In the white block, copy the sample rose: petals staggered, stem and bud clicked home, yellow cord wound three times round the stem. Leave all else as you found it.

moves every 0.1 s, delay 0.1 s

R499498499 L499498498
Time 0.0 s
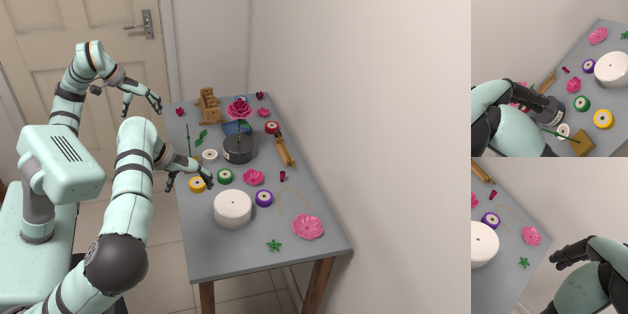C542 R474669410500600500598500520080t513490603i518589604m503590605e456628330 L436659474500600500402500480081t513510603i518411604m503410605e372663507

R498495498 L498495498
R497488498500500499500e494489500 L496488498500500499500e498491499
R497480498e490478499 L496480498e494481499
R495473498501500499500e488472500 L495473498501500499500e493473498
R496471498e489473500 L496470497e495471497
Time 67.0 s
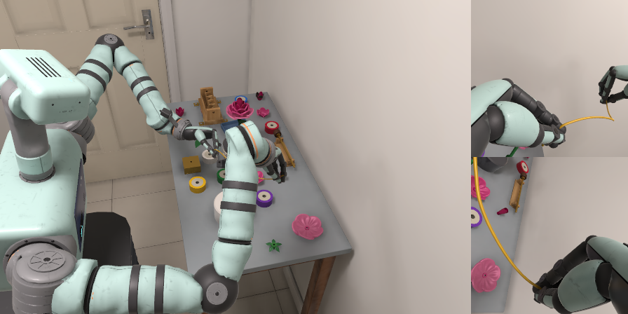C542 R529666413535592485539500592000t511536604i517540605m503539605e492668341 L489673445538519410408501461000t512462605i518458606m504463605e407635523

R491537502 L505543506
R490543503 L505549507
R490544504e490534498 L505550507
R489544503e488534498 L505550508e521529497
R489544502e487531497 L505551508
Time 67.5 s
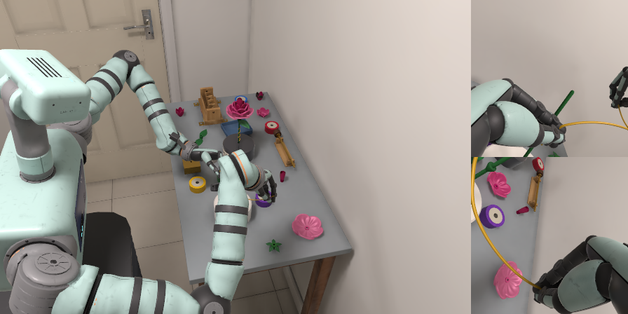C542 R524690415535592485539500592000t511536604i517540605m503539605e487685338 L493700449538519409408501462000t512462605i518458606m504463605e417650523

R493541506 L505549507
R501536513500498501500 L504544506
R512523521501495502500 L503532505
R525504529501492502500 L502515503
R529490536501490502500
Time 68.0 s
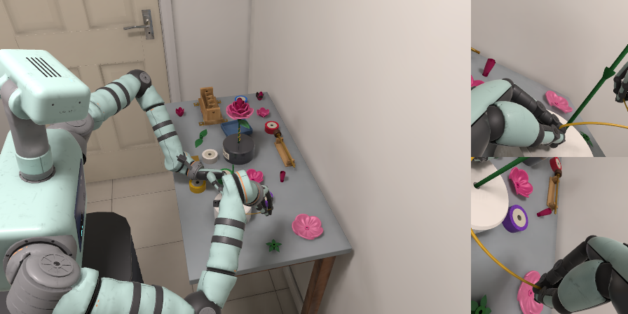C542 R529706425534593487533501595000t511536604i517540605m503539605e484690345 L495721453538518409408501461000t512462605i518458606m504463605e422663521

R524486540501490502500
R516486543502490500500
R508485545502490499500
R501485546501490498500
R494486546501490497500
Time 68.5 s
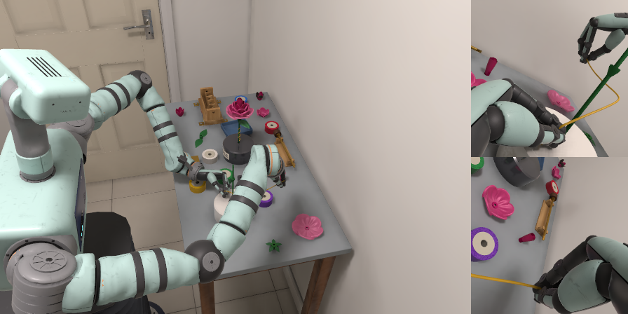C542 R537700450534594494514501599000t511536604i517540605m503539605e484674368 L495721453538519410408500461000t512462605i518458606m504463605e422663521

R486488544501491497500
R479490542500491496500
R473492539501492495500e482478530
R467496534501494495500e487485519
R462500528501495495500e493492510
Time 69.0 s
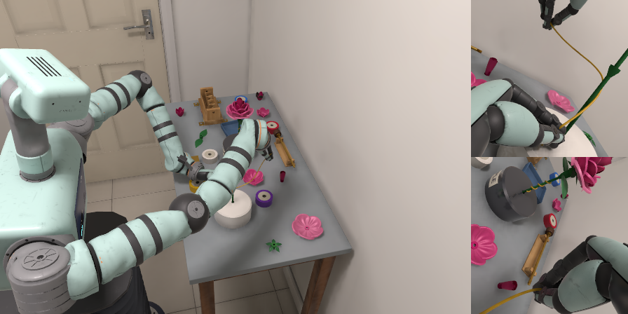C542 R526697473541591500499501600000t511536604i517539605m503539604e475663386 L495721453538519410408500461000t512462605i518458606m504463605e423663521

R458503523501496495500e498495503
R455505515501498495500e503494497
R452506508501499495500e506493494
R452505499500501495500
R453502492500503496500
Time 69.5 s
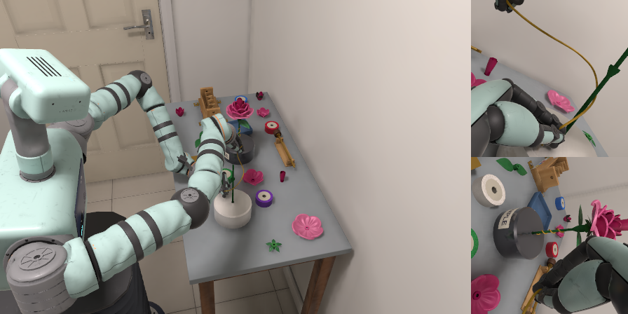C542 R502701481551586502496500600000t511536604i517539605m503539605e477660384 L495721453538519410408500461000t512462605i518458606m504463605e423663521

R455497485500504496500
R460493477500505496500
R465490471500506497500
R471489467500508497500
R477489465499510497500e506487491
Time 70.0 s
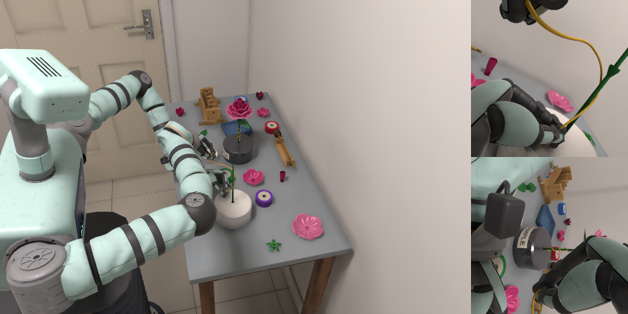C542 R481698469557582497506499600000t511536604i517539605m503539605e482657377 L495721453538519410408500461000t512462605i518458606m504463605e423663521

R482491464499510498500
R485494463499510499500
R488499462499511500500
R492502461499511500500e506499488
R495505460499511501500e507503485
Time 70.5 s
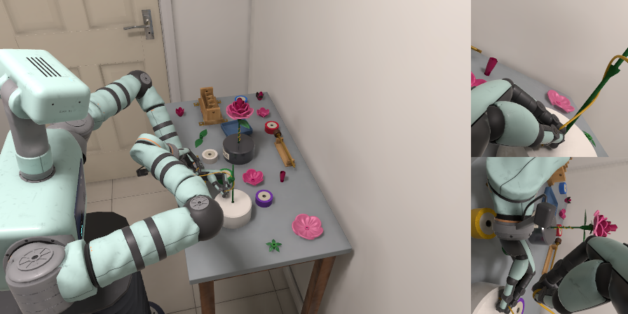C542 R474698448557581486524500597000t511536604i517539605m503539605e485653371 L495721453538519410408500461000t512462605i518458606m504463605e423663521

R500506460500511502500e508503481
R506507459500510502500
R512507459500509502500
R519507461501508503500
R525508463501507504500
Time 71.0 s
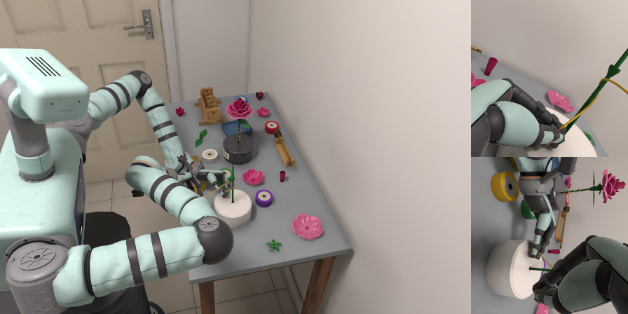C542 R478703426550584479540500592000t511536604i517540605m503539605e491655355 L495721453538519410408500461000t512462605i518458606m504463605e423663521

R531508467501505505500
R536507471502504505500
R540507476502502504500
R543506483502500504500
R547504490502499504500i499490496
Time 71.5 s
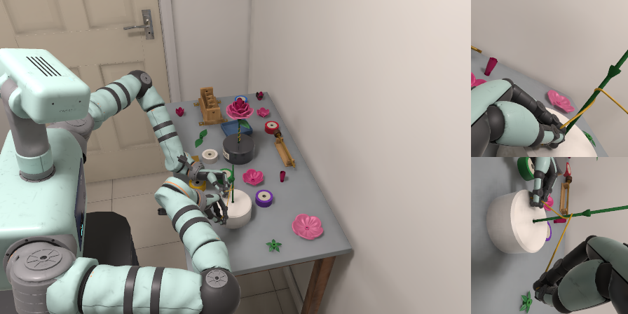C542 R498709413540589479545500589000t512538603i518543606m503539605e492661331 L495721453538519410408500461000t512462605i518457606m504463605e423663521

R540501495502499503500
R521499497
hold
R502498496
hold
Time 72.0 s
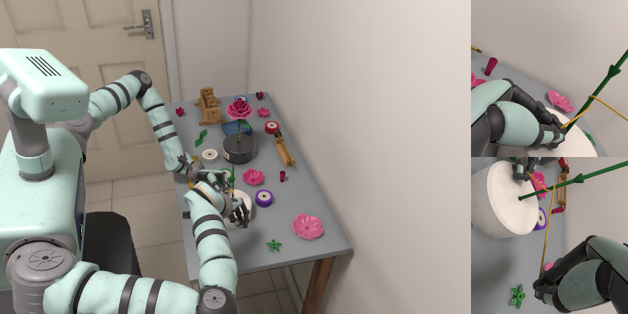C542 R508709413538591482544500590000t513539603i518543606m503539605e492662326 L495721453538519410408500461000t512461605i518457606m504463605e423663521

hold
hold
hold
hold
hold
R501497499503499503500
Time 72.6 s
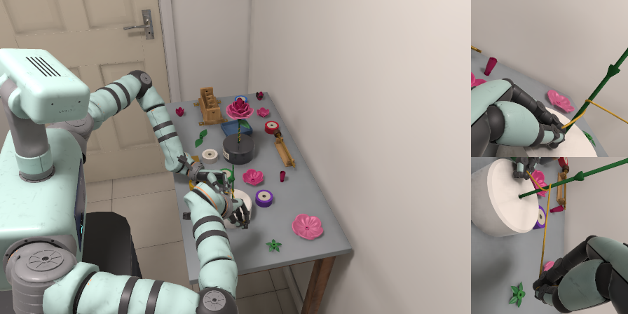C542 R508710412538591481544500590000t512538603i518543606m503539605e491662326 L495721453538519410408500461000t512461605i518457606m504463605e423663521

R502497498507499506500
R503496498511499508500
R503496498513498509500
R503496498514497510500
R504496498514497510500
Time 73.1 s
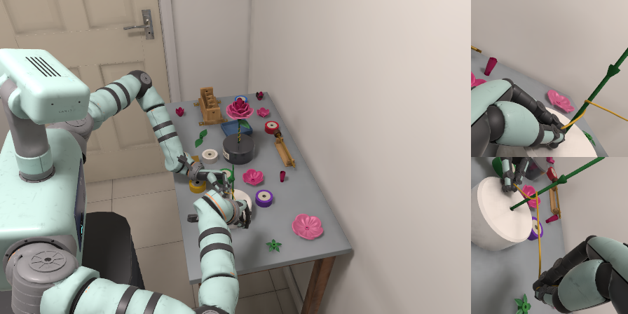C542 R509709413523597501541489590000t512538603i518542606m503539605e489665317 L495721453538519410408500461000t512461605i518457606m504463605e423663521

R504496498514498510500
R505497498514498510500
R505497498514498510500
R505498498513498510500
R505498498513497511500
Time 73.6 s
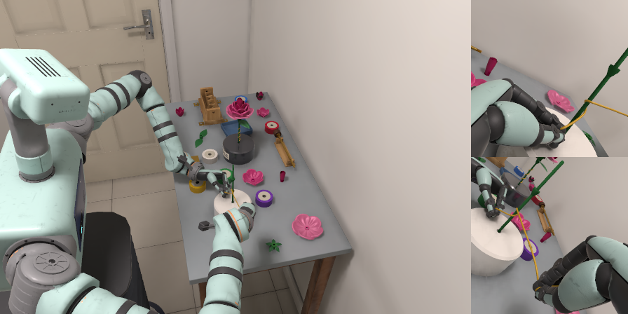C542 R511709413503596526541475588000t512538603i518542605m503539605e485670308 L495721453538519410408500461000t512461605i518457606m504463605e423663521

R506498499514497511500
R506499499514498510500
R506499499514498510500
R507499499514498510500
R507499500513498510500
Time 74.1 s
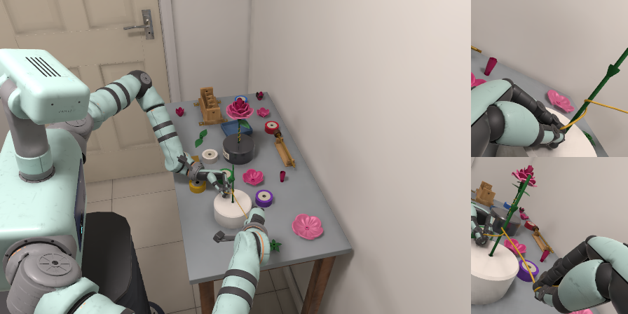C542 R514708413483585550544461581000t512538603i518542605m503539605e483677306 L495721453538519410408500461000t512461605i518457606m504463605e423663521

R505500500511498508500
R503499500509499506500
R502499500506499504500
R501499500503499503500
R499499500502500501500
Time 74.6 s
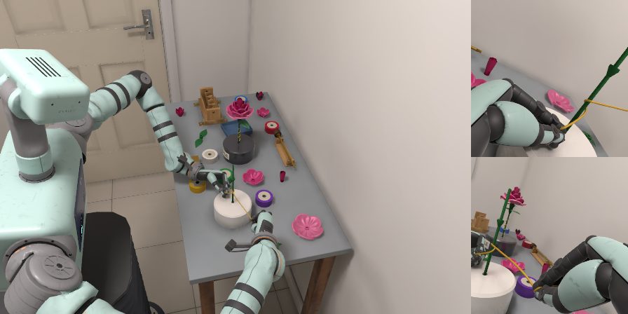C542 R516708414473575561546455576000t512538603i518542605m503539605e480687308 L495721453538519410408500461000t512461605i518457606m504463605e423663521

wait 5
R499498500
hold
R499498500
hold
hold
R509497505496500497500
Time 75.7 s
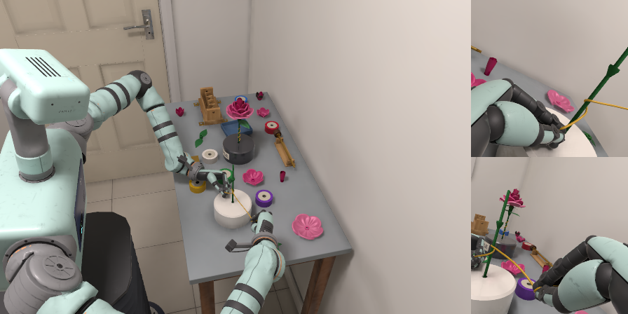C542 R516708414473574561547454576000t512538603i518542605m503539605e479687308 L495721453538519410408500461000t512461605i518457606m504463605e423663521

R519495513492499495500
R524494522489499493500
R527493529487499490500e522472541
R525493534485500489500
R520492538485500490500
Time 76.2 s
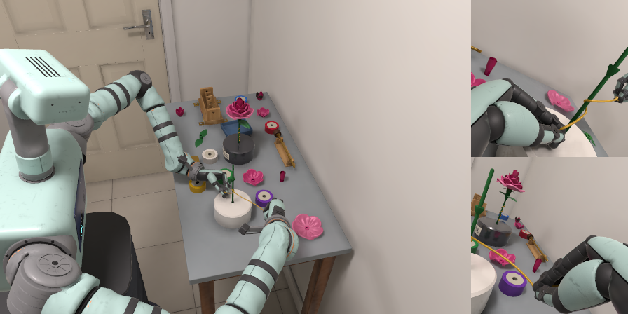C542 R529707425482587546540464584000t512538603i518542605m503539605e489675326 L495721453538519410408500461000t512461605i518457606m504463605e423663521

R514491541485500490500
R507491543485500491500
R501491544486500491500
R495492543486500491500
R488492541486500491500
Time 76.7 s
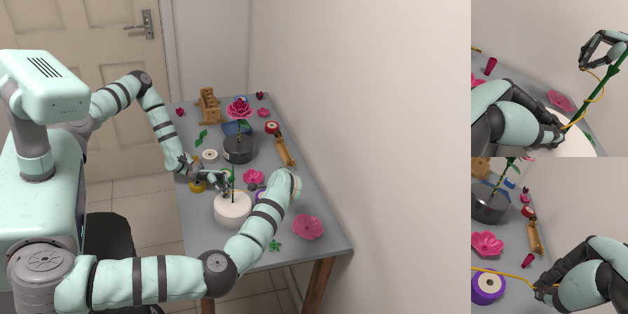C542 R535704447496598520534482592000t512538603i518542605m503539605e490662358 L495721453538519410408500461000t512461605i518457606m504463605e422663521

R483493539487499491500
R478494536488498491500
R473495532488497490500
R468496528489496489500
R465498524490494489500e477489529
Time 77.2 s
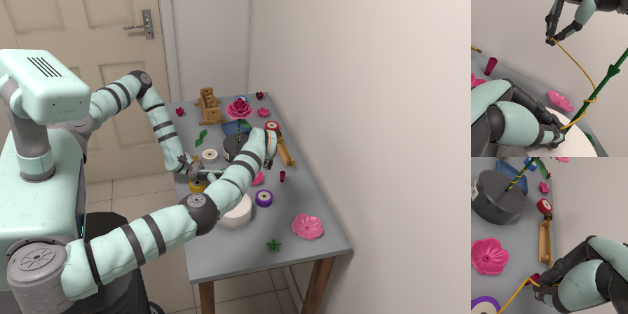C542 R525702467511599496529500596000t512538603i518542605m503539605e478655383 L495721453538519410408500461000t512461605i518457606m504463605e423663521

R464498518490493490500e481489521
R462498512491493490500e489489512
R460499507493493490500e496488504
R461498502495493491500e499485499
R462498496497493492500
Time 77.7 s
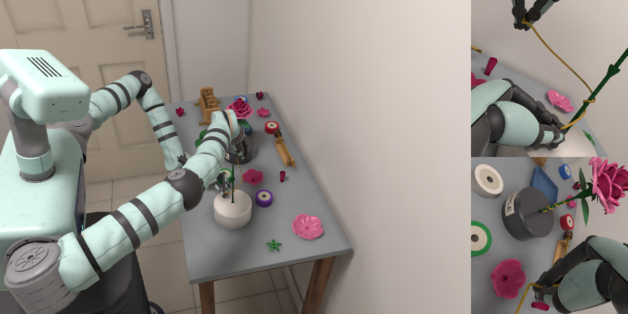C542 R506702475532593483517511598000t512538603i518541605m503539605e473647388 L495721453538519410408500461000t512461605i518457606m504463605e423663521

R462498491498493492500
R464497486500494493500
R467496482503495495500
R470496477505495496500
R474497474507496496500
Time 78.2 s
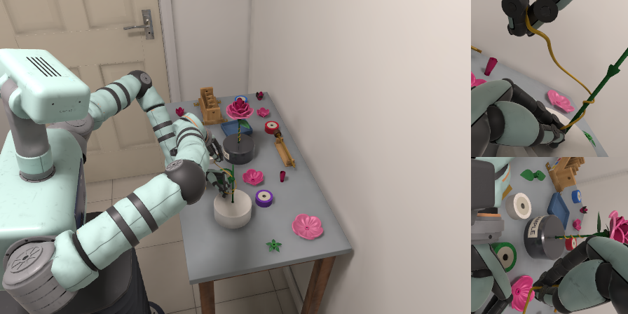C542 R487701469547588489508508599000t512538603i518541605m503539605e477635380 L495721453538519410408500461000t512461605i518457606m504463605e423663521

R478497471509497498500
R482497468511498499500
R486497466513499501500
R490498464514500503500e520510460
R495499463515501505500
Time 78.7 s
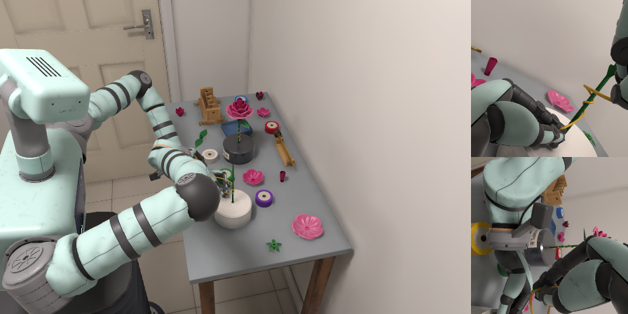C542 R477700454549587510503487599000t512538603i518541605m503539605e486635363 L495721453538519410408500461000t512461605i518457606m504463605e423663521

R499499465515502506500
R503499471512503506500
R504500479509503505500
R503500486505502503500
R502499491503501502500
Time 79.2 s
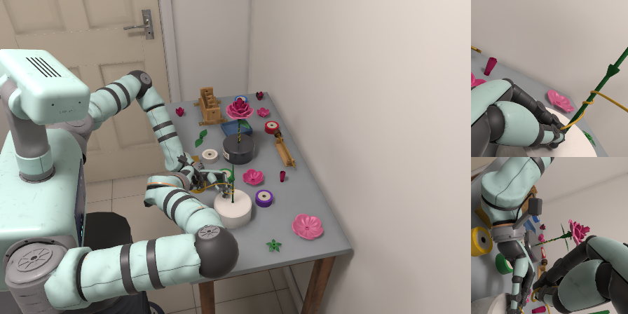C542 R477700439542587528509466594000t512538603i518541605m503539605e492646343 L495721453538519410408500461000t512461605i518457606m504463605e423663521

hold
hold
hold
R502499493503502503500
R504500487507504506500
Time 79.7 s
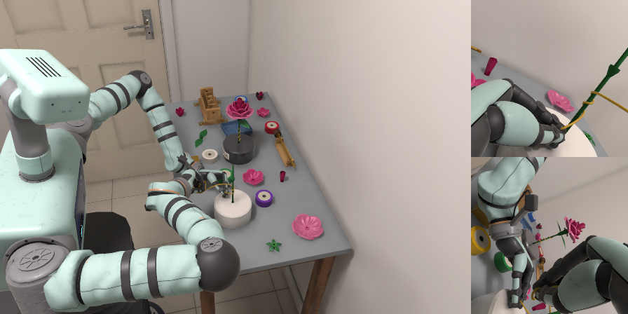C542 R477700438540587529510464593000t512538603i518541605m503539605e492648340 L495721453538519410408500461000t512461605i518457606m504463605e423663521

R508501482510506509500e501518471
R511501480511507511500
R513501480511508512500
R514501481511508513500
R516501482510508513500
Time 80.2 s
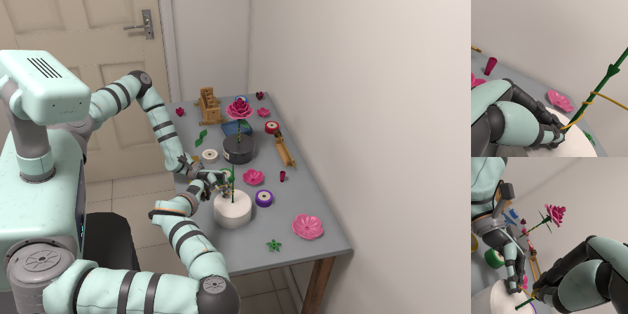C542 R483701428528587542530451582000t512538603i518541605m503539605e491659322 L495721453538519410408500461000t512461605i518457606m504463605e422663521

R519501483509508513500
R521501484509508514500
R523500486508509514500
R527500489506510514500e495499487
R530500493503509515500
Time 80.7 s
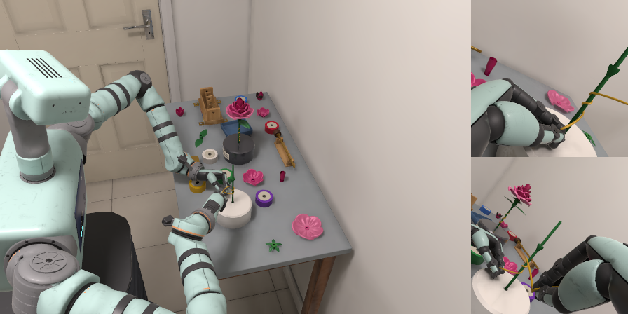C542 R494702420512584552556450567000t512538603i518541605m503539605e487663309 L495721453538519410408500461000t512461605i518457606m504463605e422663521

R532499498500509515500
R534499502498510514500
R534499507495509511500
R533498513492506508500
R530497519488504505500e509465543
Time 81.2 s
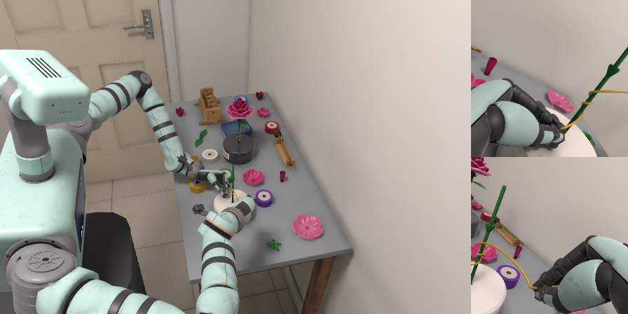C542 R513703422499587548576470557000t512538603i518541605m503539605e490653317 L495721452538519410408500461000t512461605i518457606m504463605e423663521

R526496523486502502500e506463550
R519496521487500499500e502471545
R512496517490499498500e499479536
R507497512493498498500e499490526
R503497507495499498500e499495517
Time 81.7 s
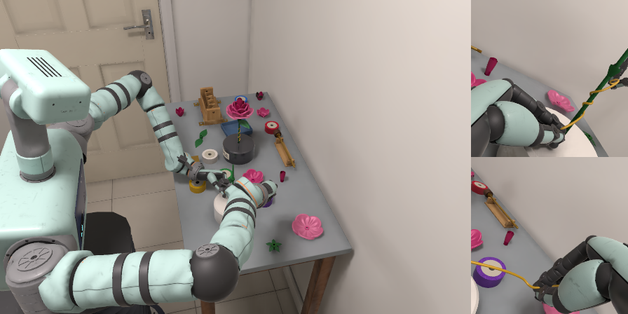C542 R524703432497596529578484561000t512538603i518541605m503539605e491639338 L495721453538519410408500461000t512461605i518457606m504463605e423663521

Re499497508
hold
hold
R499499499
hold
Re503515495
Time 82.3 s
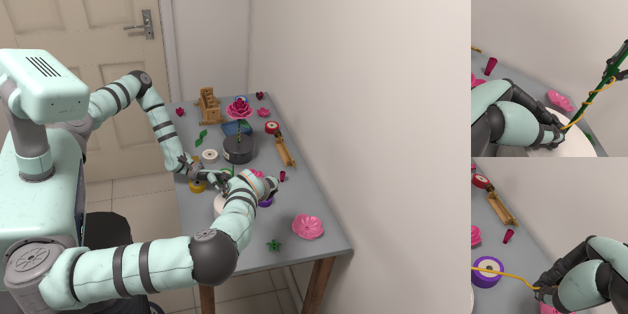C542 R525702433498597526577485562000t512538603i518541605m503539605e491638339 L495721453538519410408500461000t512461605i518457606m504463605e423663521

R499499499e505529490
Re505537490
Re503538492
R499499499e501538495
R500499502499499499500e500532501
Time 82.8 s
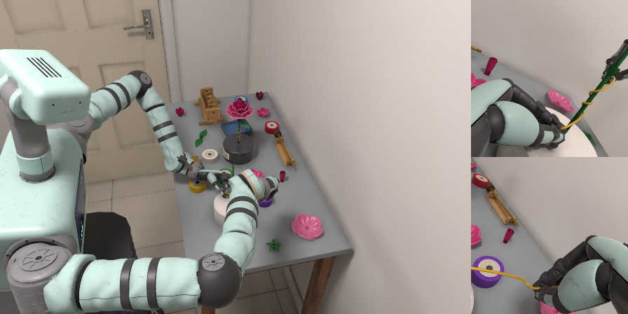C542 R525702433498597526577485562000t512538603i518541605m503539605e493656335 L495721453538519410408500461000t512461605i518457606m504463605e422663521

R502499508496496499500e500515513
R504499516493493498500
R505499523490490497500
R503499527488489497500
R499499529487489497500
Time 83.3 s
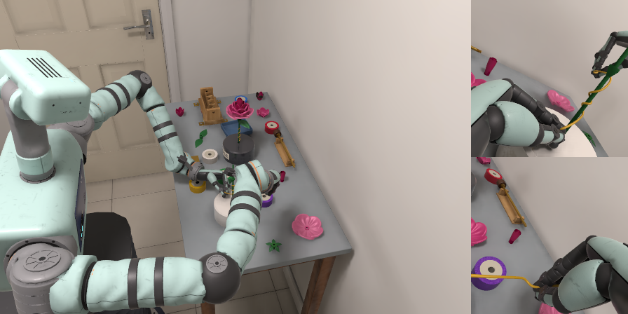C542 R528703441498599512568492573000t512538603i518541605m503539605e492657350 L495721453538519410408500461000t512461605i518457606m504463605e422663521

R495499529487488497500
R492498529488488496500
R488498528488489495500
R483499527488489494500
R479498525489489493500
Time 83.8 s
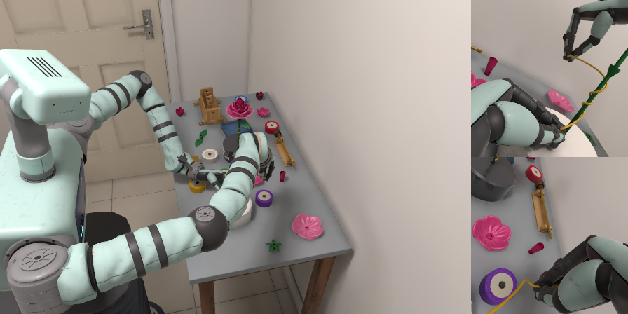C542 R524704457504599488551508586000t512538603i518541605m503539605e483655375 L495721453538519410408500461000t512461605i518457606m504463605e422663521

R476498521490490493500
R473498516491490492500
R471498513492491491500
R470498509493492491500
R470498504494492491500e496492505
